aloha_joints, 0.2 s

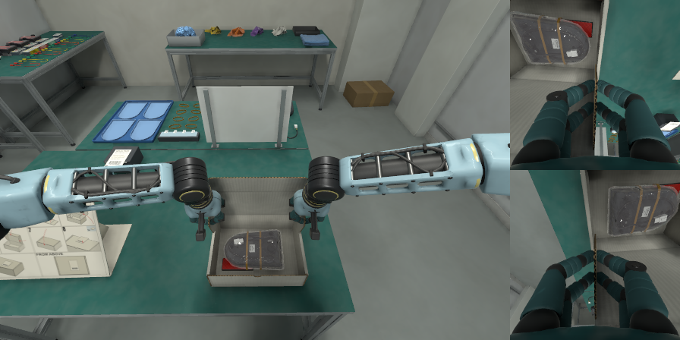R joints 106 36 -125 112 74 -58 -5, 478 -135 230, 29 -1 -96, 7 100 1, 0, tips 18 -6 130, 19 7 130, -19 7 131, -19 -6 130. L joints 84 41 -100 112 64 -75 -10, 475 124 229, 28 1 -96, -8 100 -1, 0, tips 19 7 130, 19 -5 131, -19 -7 130, -19 6 130. Torso joints 795. Base. Head 0 45. Camera 134 0 748, 71 0 -71, 0 -100 0
[1.461, 0.724, -1.740, 1.957, 1.113, -1.308, -0.171, 0.00, 0.019, 0.007, 0.130, 0.019, -0.005, 0.131, -0.019, -0.007, 0.130, -0.019, 0.006, 0.130, 1.851, 0.633, -2.177, 1.961, 1.297, -1.021, -0.094, 0.00, 0.018, -0.006, 0.130, 0.019, 0.007, 0.130, -0.019, 0.007, 0.131, -0.019, -0.006, 0.130, 0.795, 0.000, 0.000, 0.000, 0.001, 0.785]

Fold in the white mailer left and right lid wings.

[1.386, 0.771, -1.847, 2.158, 0.707, -1.299, 0.119, 0.00, 0.019, -0.016, 0.117, 0.019, 0.029, 0.105, -0.019, 0.025, 0.108, -0.019, -0.026, 0.108, 1.757, 0.675, -2.230, 2.170, 0.799, -1.085, 0.305, 0.00, 0.018, 0.016, 0.117, 0.019, -0.025, 0.108, -0.019, -0.024, 0.108, -0.019, 0.025, 0.108, 0.795, 0.000, 0.000, 0.000, 0.004, 0.787]
